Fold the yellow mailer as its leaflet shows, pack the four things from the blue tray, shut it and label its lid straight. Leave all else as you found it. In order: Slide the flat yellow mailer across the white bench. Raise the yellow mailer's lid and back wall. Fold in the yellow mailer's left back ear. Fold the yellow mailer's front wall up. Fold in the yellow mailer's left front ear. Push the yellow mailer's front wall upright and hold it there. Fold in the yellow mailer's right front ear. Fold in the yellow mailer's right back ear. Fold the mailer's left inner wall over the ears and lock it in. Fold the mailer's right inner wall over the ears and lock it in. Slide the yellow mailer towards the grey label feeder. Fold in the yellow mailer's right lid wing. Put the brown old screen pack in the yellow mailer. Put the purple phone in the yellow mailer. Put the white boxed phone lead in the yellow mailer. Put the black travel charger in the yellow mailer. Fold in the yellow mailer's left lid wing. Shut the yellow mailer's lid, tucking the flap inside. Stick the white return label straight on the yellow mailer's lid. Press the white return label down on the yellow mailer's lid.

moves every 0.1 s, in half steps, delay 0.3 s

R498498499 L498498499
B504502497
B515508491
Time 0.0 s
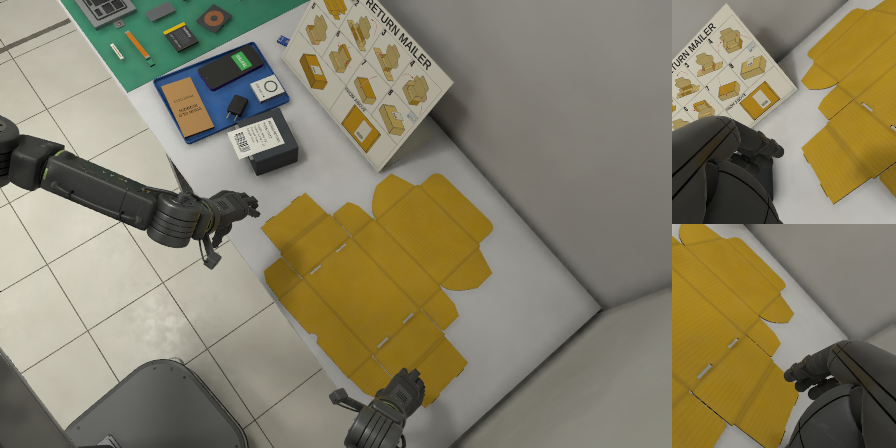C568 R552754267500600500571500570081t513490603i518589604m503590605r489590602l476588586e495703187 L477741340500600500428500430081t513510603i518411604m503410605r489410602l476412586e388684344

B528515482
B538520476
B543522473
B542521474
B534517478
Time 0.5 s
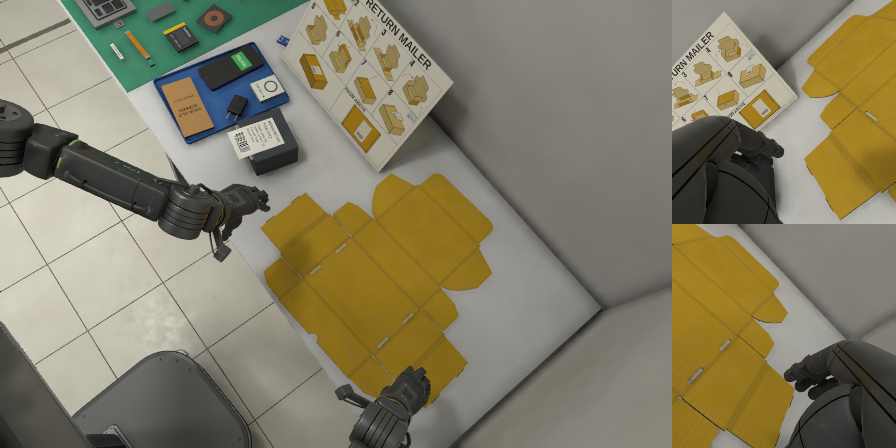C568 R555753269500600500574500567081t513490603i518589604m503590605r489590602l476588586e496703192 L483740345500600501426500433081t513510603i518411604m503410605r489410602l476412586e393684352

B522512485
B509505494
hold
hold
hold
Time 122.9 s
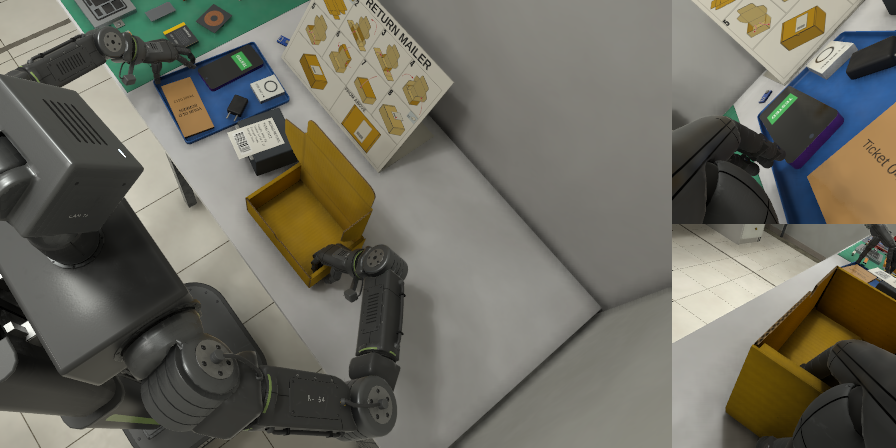C568 R523789332480596480429500571018t513524605i517554606m503554605r489555602l477556592e534725258 L428788461519598510413521455081t512511603i518414605m504411605r489410602l477415587e363725388

L517498491t501500500
L520498494
L521498495
L521492492t501498501i500498499m500501500r500501500
L521462481497500506500
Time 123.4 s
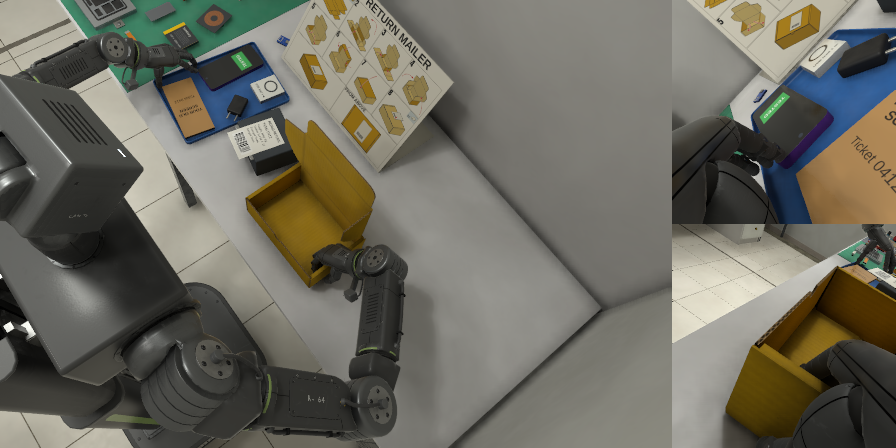C568 R523789332480596480429500571018t513524605i517554606m503554605r489555602l477556592e534725258 L429789459518598510413521455081t512511603i518414605m504411605r489410602l477414587e364726387

L523434461493502513500
L535440426491504519500
L545466397489506520500
L548490394489506520500t500501500
L542500413489504517500
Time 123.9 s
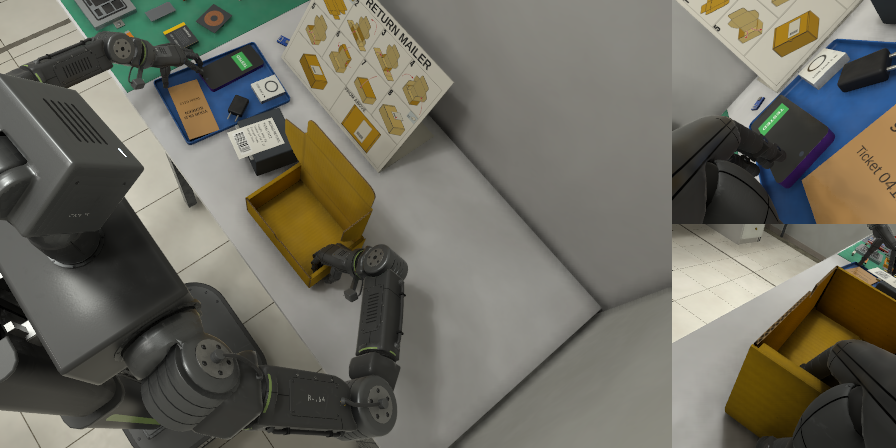C568 R523789332480596480429500571018t513524605i517554606m503554605r489555602l477556592e534725258 L433785457516598508413518455081t513509604i518415606m504412605r489411602l477414587e362722389

L527502443492502514500
hold
hold
hold
hold
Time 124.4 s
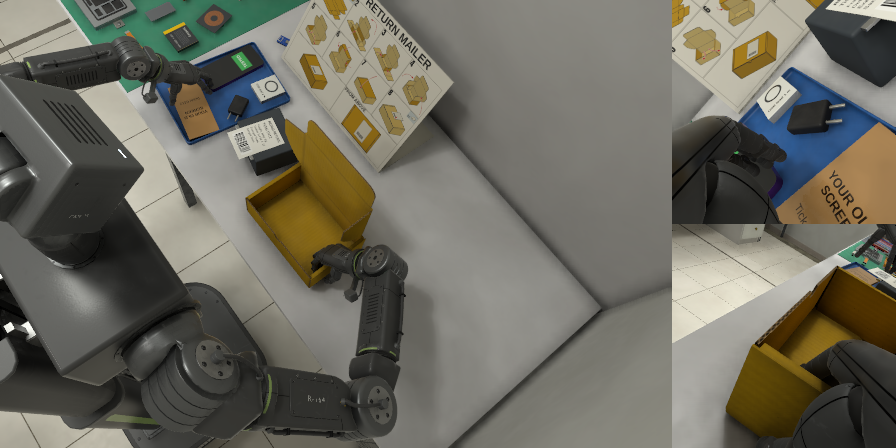C568 R523789332480596480429500571018t513524605i517554606m503554605r489555602l477556592e534725258 L441782439503600501410503457081t513510604i518416606m504412605r489411602l477414587e359718390

L500498497
L500502497
L498520496
L498540496500498500500
L498546496
L498542496
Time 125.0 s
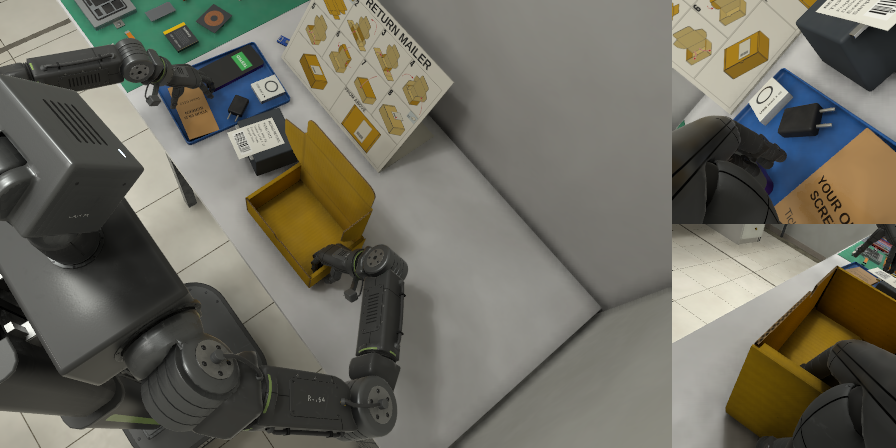C568 R523789332480596480429500571018t513524605i517554606m503554605r489555602l477556592e534725258 L441782438501600500410501457081t513510603i518416606m504412605r489411602l477414587e359718390

L500534497
L500528497
L500520497
Lt500498501
Lt500495502
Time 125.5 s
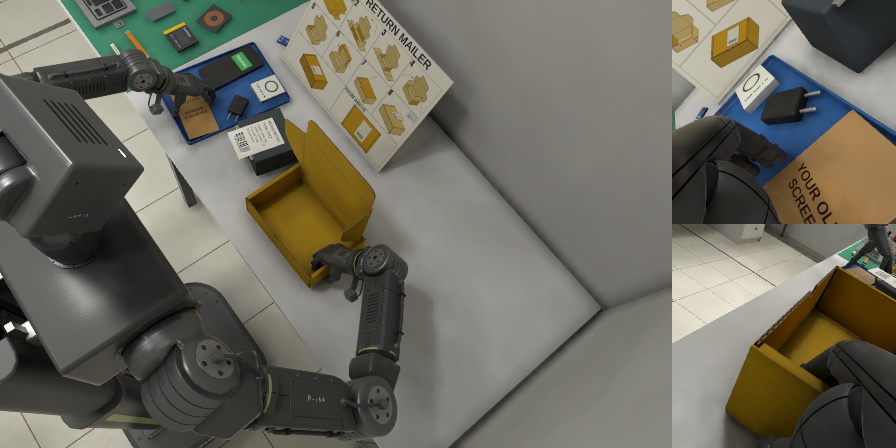C568 R523789332480596480429500571018t513524605i517554606m503554605r489555602l477556592e534725258 L441790438501600500410501456081t513511603i518416606m504412605r489411602l477414587e361722389

Lt501493503
Lt501491503
Lt501489504
Lt501490504i500500499m500503500r500503500l500503501
Lt501487504i500505500m500509500r500509500l500504502
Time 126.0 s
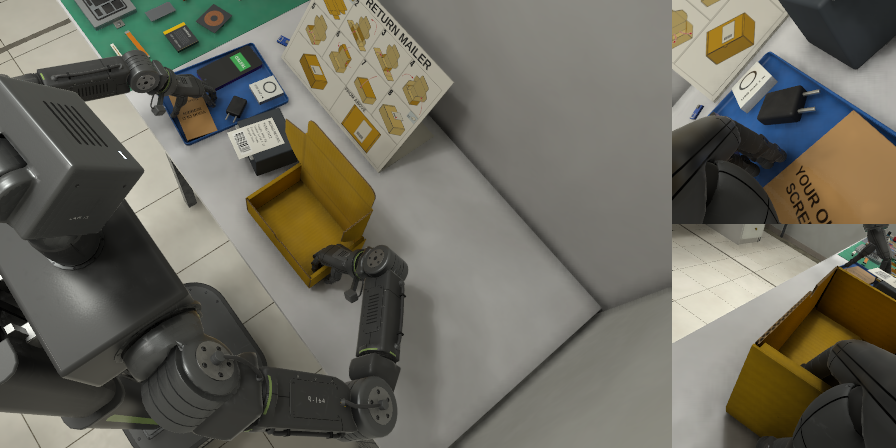C568 R523789332480596480429500571018t513524605i517554606m503554605r489555602l477556592e534725258 L442791438499600500410499456081t512516601i518416606m504412605r489411602l477414587e363723389

Lt501486504i500504500m499500500r500506500
Lt501488504i500496499m500499500
Lt501483505i500496499m500499500
Lt501481505i500498499m500502500
Li500501500
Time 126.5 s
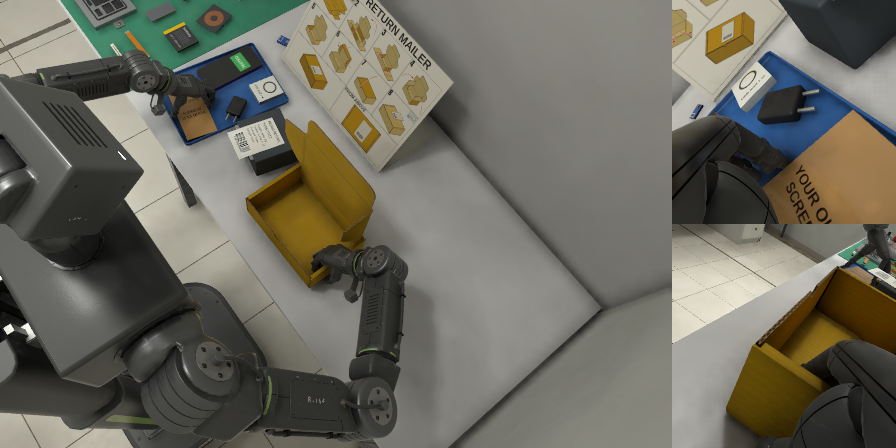C568 R523789332480596480429500571018t513524605i517554606m503554605r489555602l477556592e534725258 L441791438499600500410499456081t512515602i517423607m503415605r489418602l477419589e362723389

hold
hold
hold
hold
hold
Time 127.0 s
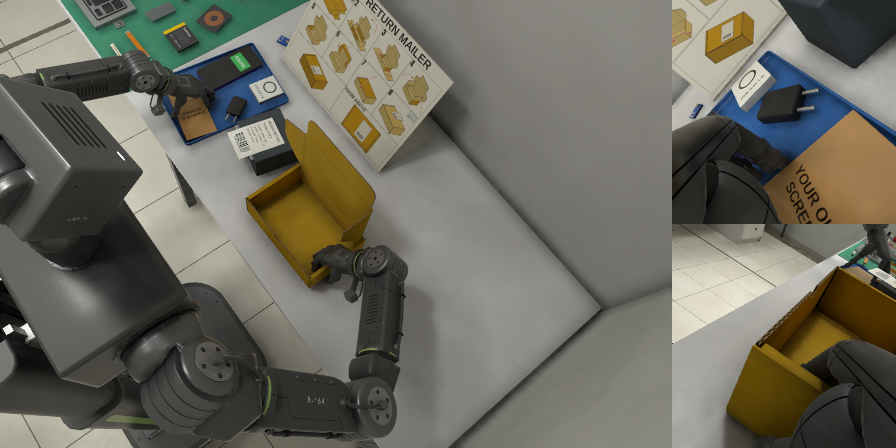C568 R523789332480596480429500571018t513524605i517554606m503554605r489555602l477556592e534725258 L441791437499600499410498456081t512514602i517423608m503416605r489418602l477419589e362723389

L499508499
L499498499
L500482500
L500452500
L501428499t500489502r500502500l499500500e477472501
L500434497m500501500l500501500
L498458496t500498500i500498499m500502500r500502500
Lt500504498i500494498m500505500r500503500l500501500
Lt500504498i500499498m500505500
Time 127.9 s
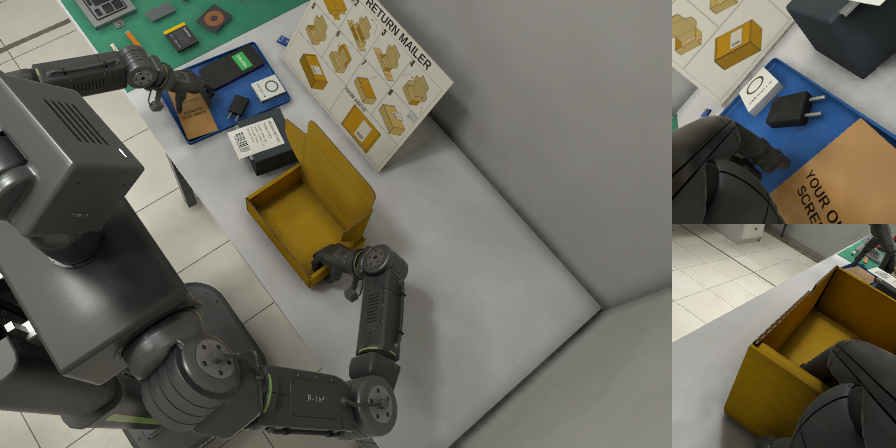C568 R523789332480596480429500571018t513524605i517554606m503554605r489555602l477556592e534725258 L441785438500600500410500456065t513497606i517423607m503416605r489418602l477419589e360720390

Lt500502499
Lt500499500i500495499l499497499
Lt500499500i500496499
Lt500501500
Lt500496500i500503500m500501500
